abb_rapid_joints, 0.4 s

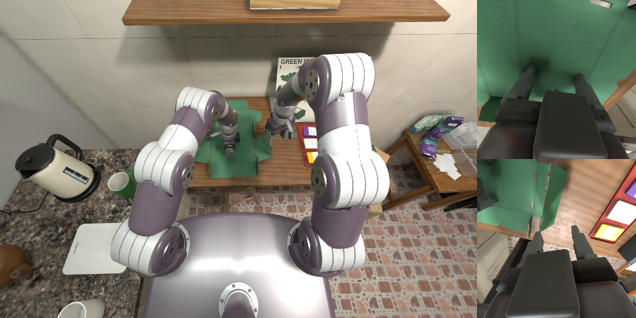R joints -5 31 19 93 -1 36 -23, 474 -155 147, 0 0 -100, 47 -88 1, 58. L joints -18 58 17 74 0 32 -68, 504 39 15, 0 0 -100, -100 -6 0, 80. Torso joints 843. Base. Head 0 60. Camera 5 -1 792, 50 0 -87, 0 -100 0
T_ROB_R: MoveAbsJ [-5.0,31.3,18.7,93.4,-0.5,36.4,-22.7], vmax, fine, tool0;
T_ROB_R: g_MoveTo 58.1;
T_ROB_L: MoveAbsJ [-18.5,57.8,16.6,73.8,0.2,31.8,-68.1], vmax, fine, tool0;
T_ROB_L: g_MoveTo 79.9;
Set_torso [842.5];
Set_base [0.0,0.0,0.0];
Set_head [0.0,60.1];

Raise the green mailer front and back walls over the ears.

T_ROB_R: MoveAbsJ [-12.1,24.6,22.1,101.9,-0.3,31.6,-56.0], vmax, fine, tool0;
T_ROB_R: g_MoveTo 83.9;
T_ROB_L: MoveAbsJ [-18.4,59.0,16.8,73.1,0.2,31.2,-68.2], vmax, fine, tool0;
